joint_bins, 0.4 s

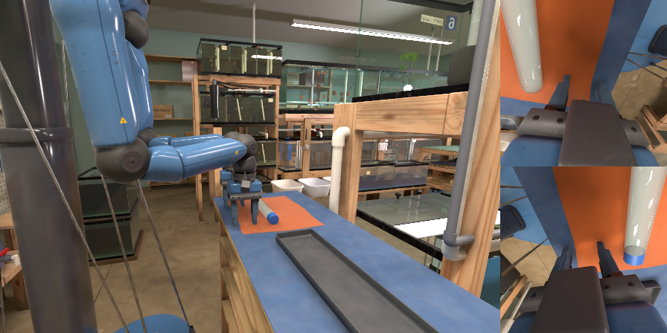R joints -27 -1 97 0 -96 -61, 391 -56 13, 0 0 -100, 100 -4 0, 50. L joints -19 -4 100 0 -96 -72, 396 105 13, 0 0 -100, -100 3 0, 50. Torso joints 728. Base. Camera 209 -726 314, 28 94 -19, 96 -29 0

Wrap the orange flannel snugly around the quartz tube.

128 128 129 128 128 128 27 127 128 129 127 128 127 27 128 128 128 128
